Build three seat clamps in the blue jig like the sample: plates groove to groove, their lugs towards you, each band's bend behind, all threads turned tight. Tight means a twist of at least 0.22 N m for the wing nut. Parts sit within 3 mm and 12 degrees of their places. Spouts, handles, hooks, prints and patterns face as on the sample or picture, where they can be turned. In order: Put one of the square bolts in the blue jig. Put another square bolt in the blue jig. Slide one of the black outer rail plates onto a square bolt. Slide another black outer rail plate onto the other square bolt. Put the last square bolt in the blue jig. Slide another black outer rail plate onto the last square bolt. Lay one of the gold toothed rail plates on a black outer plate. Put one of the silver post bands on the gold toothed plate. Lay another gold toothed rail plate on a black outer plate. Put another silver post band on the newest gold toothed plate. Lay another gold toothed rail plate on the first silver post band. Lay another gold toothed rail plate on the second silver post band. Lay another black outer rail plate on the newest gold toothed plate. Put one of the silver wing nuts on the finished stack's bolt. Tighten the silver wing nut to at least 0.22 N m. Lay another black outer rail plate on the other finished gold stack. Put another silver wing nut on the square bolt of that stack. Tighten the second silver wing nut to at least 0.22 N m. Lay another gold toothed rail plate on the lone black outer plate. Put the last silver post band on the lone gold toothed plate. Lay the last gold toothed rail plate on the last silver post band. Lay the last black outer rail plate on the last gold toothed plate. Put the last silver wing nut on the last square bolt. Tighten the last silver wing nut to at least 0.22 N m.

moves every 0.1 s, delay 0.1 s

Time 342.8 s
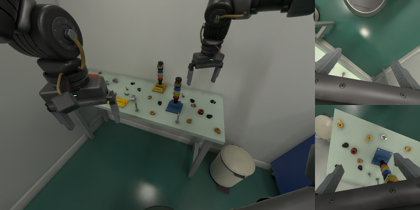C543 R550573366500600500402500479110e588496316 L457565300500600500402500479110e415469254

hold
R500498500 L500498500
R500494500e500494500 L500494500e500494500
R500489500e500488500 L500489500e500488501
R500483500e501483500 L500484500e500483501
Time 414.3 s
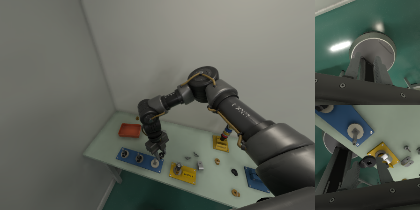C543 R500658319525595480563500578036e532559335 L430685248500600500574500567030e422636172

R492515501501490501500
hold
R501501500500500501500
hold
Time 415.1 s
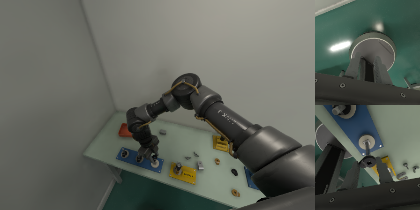C543 R497664319526595484552500585036e528562334 L430685248500600500574500567030e422636172

R500506500
R500507500501500501500
R500509500
R501514500
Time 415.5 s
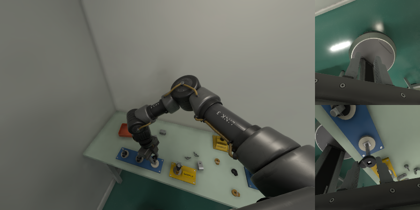C543 R497667319525596485552500585036e528564334 L430685248500600500574500567030e422636172

R501518500
R500520500
R499522500
R500521500
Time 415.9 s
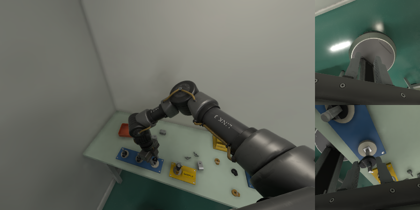C543 R497674319525596485552500585036e527569332 L430685248500600500574500567030e422636172

R500517500500500500500
R500511500
R500506500
R500502500
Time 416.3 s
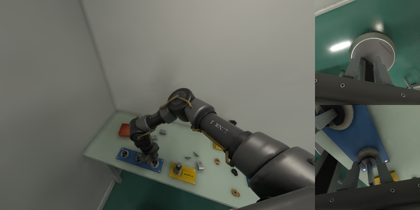C543 R497681319525595485552500585036e525575331 L430685248500600500574500567030e422636172

hold
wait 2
R500500500500500500514
hold
hold
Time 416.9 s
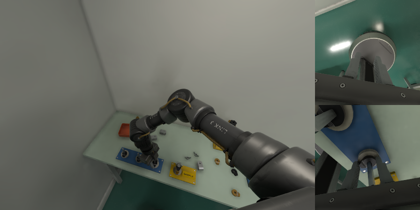C543 R497682319525596485552500585036e525575330 L430685248500600500574500567030e422636172

hold
R500494500
R500479500
R501464500500502500500
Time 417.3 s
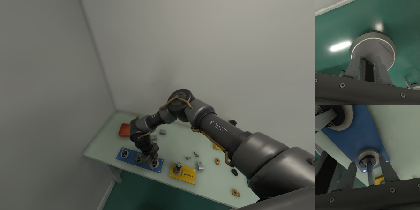C543 R496681319525596485552500585050e525575331 L430685248500600500574500567030e422636172

R502453499500505500500
R509452496501511501500
R524463490502520502500
R540479485502528503500e563490516
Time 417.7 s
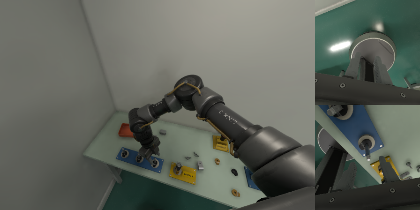C543 R498662319523596484559499580050e533562336 L430685248500600500574500567030e422636172

R553494481502533503500e574501512
R558503479503535502500e577510505
R559506478504537502500e578513498
R558506478505537501500e576511492
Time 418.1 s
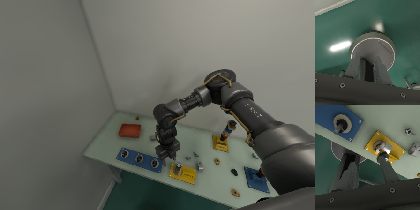C543 R519658311510598480590500544050e562562340 L430686248500600500574500567030e422636171

R558506478504536501500e574511484
R560506479504536500500e574509477
R560507480505536499500e571508471
R560507480505536498500e570507464
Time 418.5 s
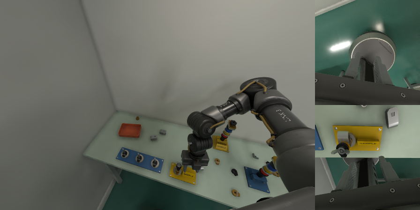C543 R545660302498599485599500490050e596566334 L430685248500600500574500567030e422636172

R560507480504536498500e571504454
R561506480504535497500
R561506479504535496500
R562506479503536496500
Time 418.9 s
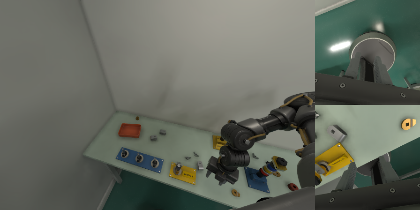C543 R571663293496600494579500439050e628568314 L430685248500600500574500567030e422636172

R561506479503536496500
R563506479502536495500
R562506479502535495500
R562506480501536495500
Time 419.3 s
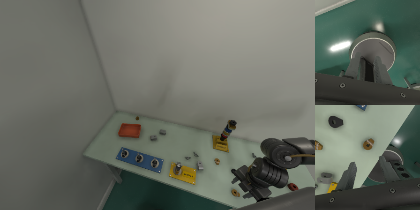C543 R599666284501600500535499406050e651563280 L430685248500600500574500567030e421636172

R562505480500536495500
R562505483500535495500
R564506487499535494500
R563507491498535495500
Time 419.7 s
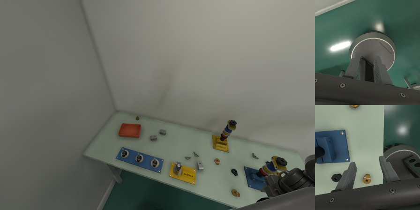C543 R627669276508600498481500402050e658554252 L430685248500600500574500567030e422636172

R562508494498535495500
R554511497498531496500e501503501
R537516498498523497500
R520517500498514498500
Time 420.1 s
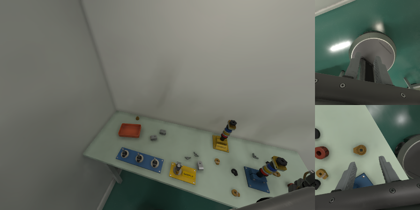C543 R653673273511599490435500424050e658552247 L430685248500600500574500567030e422636172

R507509500499506499500
hold
hold
R499500500
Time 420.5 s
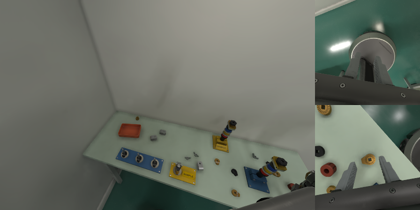C543 R658677272511598487425499433050e658555251 L430685248500600500574500567030e422636171

R500504501
R500515501e499505519
R499521500e498507527
R499519500
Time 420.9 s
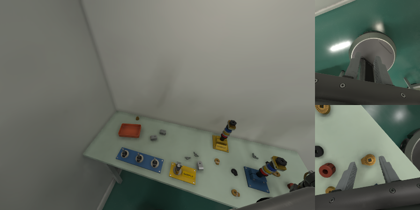C543 R658680273511598487426500433050e657556256 L430685248500600500574500567030e422636172

R500513500500500500460
R500507500500500500460
R499502500501500500460
R499500500500500500461
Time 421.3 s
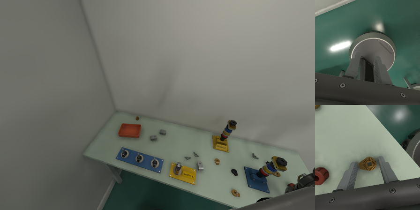C543 R658686273511598487426499433039e656559263 L430685248500600500574500567030e422636172

hold
hold
hold
hold
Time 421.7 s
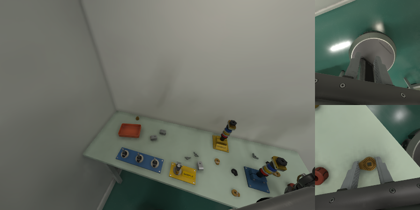C543 R658687273511598487426499433035e656559263 L430685248500600500574500567030e422636172

hold
R496488500500495500500e502491492
R488477500500489500500e503484484 Le502498500
R470476500501479500500e502487486
R452481501500469500500
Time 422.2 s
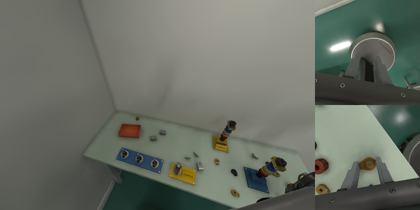C543 R654681273513598488434500425035e657556259 L430686248500600500574500567030e422636172

R441485508500463500500
R438489514500461500500
R440491522500462500500
R442491529500461500500
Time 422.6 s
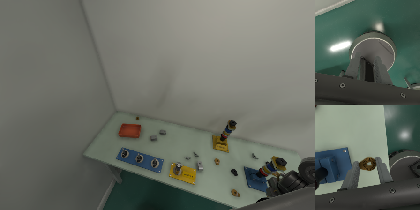C543 R629675277517598497485500401035e657557262 L430686248500600500574500567030e422636172

R445491534499461500500
R446491537499462500500
R446491540500462500500
R446491539500461500500e460519563
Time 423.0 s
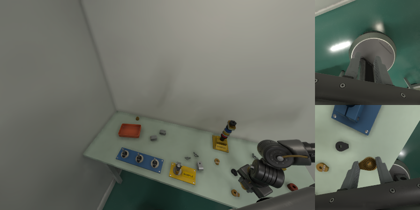C543 R604670292515599507543500410035e649568284 L430686248500600500574500567030e422636172

R444491536500461500500e453510566
R442490531500461500500e445499565
R439490525500462500500e437491562
R436489520500461500500e433491555
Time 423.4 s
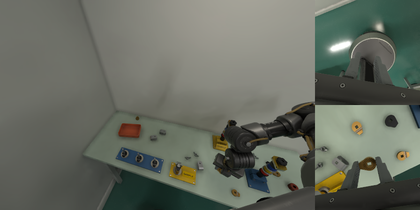C543 R579666307509599515587500450035e629573312 L430685248500600500574500567030e422636171

R435489514500461500500e432492545
R435490510500461500500e432489537
R434490509500461500500e436490528
R433490509500461501500e445492518
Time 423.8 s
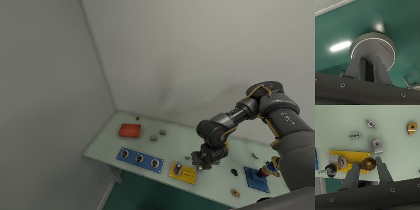C543 R551661313500598517600499508035e599568333 L430685248500600500574500567030e422636172

R434490509500462501500
R434490509500461501500
R434490509500461501500
R435492508500461501500
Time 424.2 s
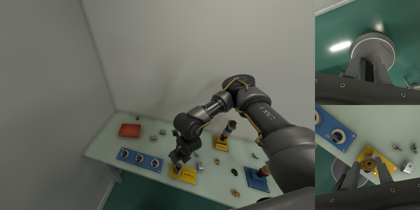C543 R521657317490599514578500562035e576565339 L430685248500600500574500567030e422636172

R442500507500464500500e464501502
R451509506500469500500e467507499
R469518504500476501500e482513498
R488523501500485501500
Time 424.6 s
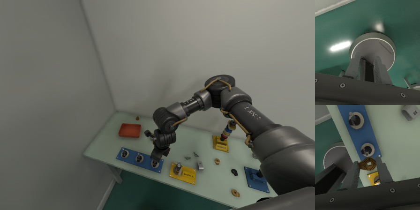C543 R497658320485599507538500593035e560566340 L430685248500600500574500567030e422636172

R499516501501493501500
hold
R501500500
R500500499500500500500
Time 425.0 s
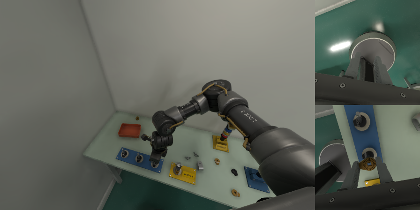C543 R496664320483598506528499596035e558570339 L430685248500600500574500567030e422636172

R500500500
hold
hold
hold
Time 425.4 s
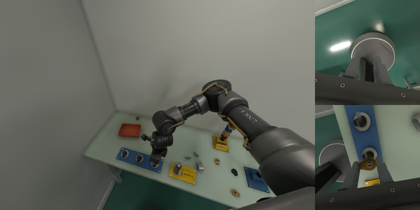C543 R496664320483598506528499596035e558570339 L430685248500600500574500567030e422636172

R500501500500500499500
R499503500
R499504500
R500505500
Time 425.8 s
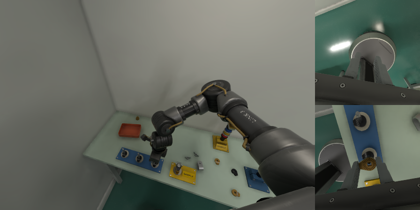C543 R496665320484599506528499596035e558571339 L430685248500600500574500567030e422636172

R501508500
R501511500
R500515500
R500518500
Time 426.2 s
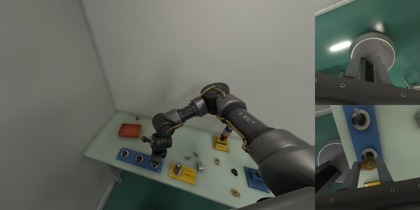C543 R496669320484599505528499596035e558573339 L430685248500600500574500567030e422636172

R500521499
R500521500
R500516500
R500509500
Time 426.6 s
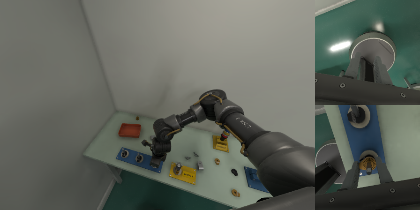C543 R496678320484599505528499596035e558580337 L430685248500600500574500567030e422636172

R500505500
R500503500
R500502500
hold
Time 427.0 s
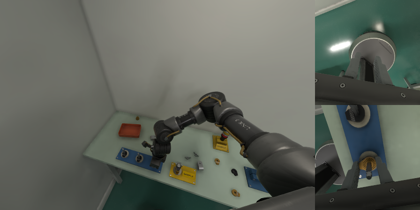C543 R496680320484599506528499596035e558583337 L430685248500600500574500567030e422636172

hold
R500500500500500500514
hold
hold
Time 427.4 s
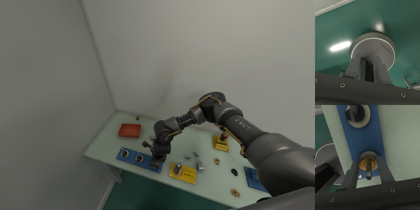C543 R496680320484599506528499596046e558583336 L430685248500600500574500567030e422636172

hold
R500497499
R500484500
R501469500500500500491
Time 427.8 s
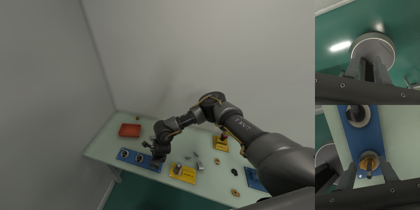C543 R496679320484599505528499596049e558582337 L430685248500600500574500567030e422636172

R503461500499502500500
R508463500499506499500e504469507
R526473500499514498500
R546484500499522497500
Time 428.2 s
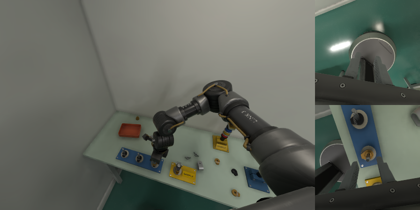C543 R499663320485599506535500594040e559571339 L430685248500600500574500567030e422636172

R559492500498528496500
R567496499497531496500
R569498498497532497500e557492492
R568498498497532497500
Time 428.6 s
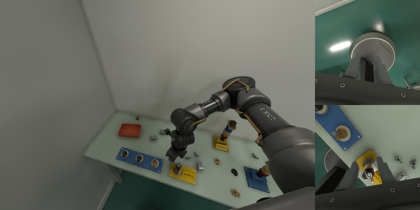C543 R525660320493599508571500571040e577567339 L430685248500600500574500567030e422636172

R567500498496531497500
R565505498495530498500
R555517498496529499500
R543530498497527499500
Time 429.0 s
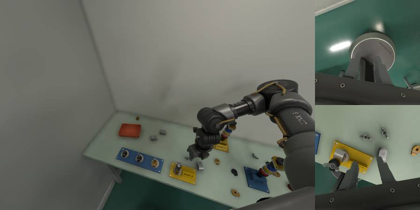C543 R554661319498600504595501531040e605565331 L430686248500600500574500567030e422636172

R524534499497521499500
R510532500498515499500e503518494
R502519500499508499500e498509500
hold
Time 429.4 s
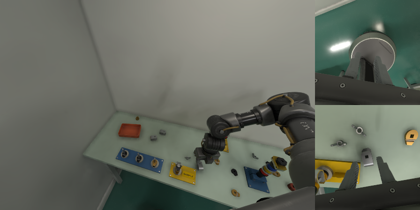C543 R563675319500600500600500501040e615573323 L430685248500600500574500567030e422636171

hold
hold
R499514501
R498527501500501500500
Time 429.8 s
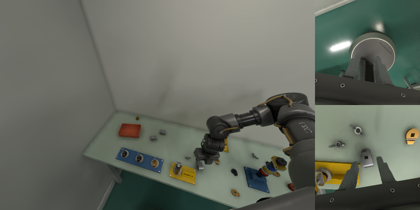C543 R563676319500600500600500501040e615573324 L430685248500600500574500567030e422636172

R499526501
R500519500500500501460
R500511499
R500503500501500500500
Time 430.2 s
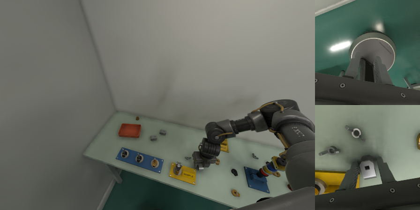C543 R563687319500600499600500501035e613580322 L430685248500600500574500567030e422636171

R499500500
hold
hold
hold
hold
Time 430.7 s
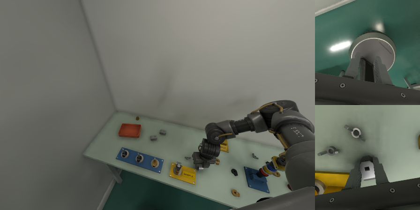C543 R563687319500600500600500501025e613581322 L430685248500600500574500567030e422636172

hold
R500484500500490500500
R499466500500478500500
R495453501500463500500e498465510
R488449500499451499500
